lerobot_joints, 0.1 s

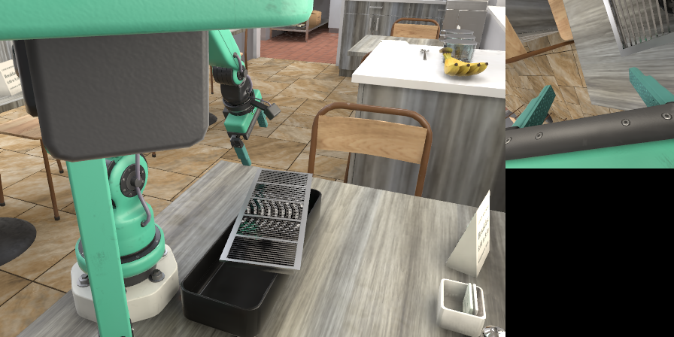R joints -38 10 129 10 84, 348 271 862, 39 31 -87, -61 -61 -50, 110. Camera -28 -612 1251, 35 83 -43, 92 -38 1
{"j1.pos": -38.0, "j2.pos": 10.5, "j3.pos": 129.4, "j4.pos": 10.2, "j5.pos": 83.8, "grip.pos": 100}

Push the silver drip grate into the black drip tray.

{"j1.pos": -36.4, "j2.pos": 13.9, "j3.pos": 130.4, "j4.pos": 5.8, "j5.pos": 82.3, "grip.pos": 100}
